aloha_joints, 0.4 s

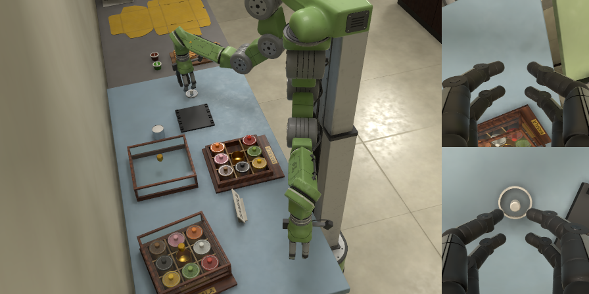R joints 43 -14 50 64 136 125 -10, 369 -467 59, 0 0 -100, -21 98 0, 27, tips 19 -21 146, 18 22 147, -18 21 147, -18 -21 146. L joints 69 -26 81 52 128 138 -52, 220 559 157, 0 0 -100, 35 94 0, 28, tips 19 22 147, 18 -22 147, -18 -21 147, -18 21 147. Torso joints 841. Base. Camera 562 1324 1408, -13 -70 -70, -97 24 -7
[1.208, -0.450, 1.417, 0.916, 2.229, 2.411, -0.905, 0.22, 0.019, 0.022, 0.147, 0.018, -0.022, 0.147, -0.018, -0.021, 0.147, -0.018, 0.021, 0.147, 0.755, -0.241, 0.872, 1.126, 2.374, 2.189, -0.166, 0.22, 0.019, -0.021, 0.146, 0.018, 0.022, 0.147, -0.018, 0.021, 0.147, -0.018, -0.021, 0.146, 0.841, 0.000, 0.000, 0.000]

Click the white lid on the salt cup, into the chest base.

[1.208, -0.449, 1.417, 0.915, 2.229, 2.410, -0.905, 0.22, 0.019, 0.022, 0.147, 0.018, -0.022, 0.147, -0.018, -0.022, 0.147, -0.018, 0.022, 0.147, 0.753, -0.212, 0.796, 1.115, 2.428, 2.096, -0.109, 0.22, 0.019, -0.021, 0.146, 0.018, 0.022, 0.147, -0.018, 0.021, 0.146, -0.018, -0.021, 0.146, 0.841, 0.000, 0.000, 0.000]
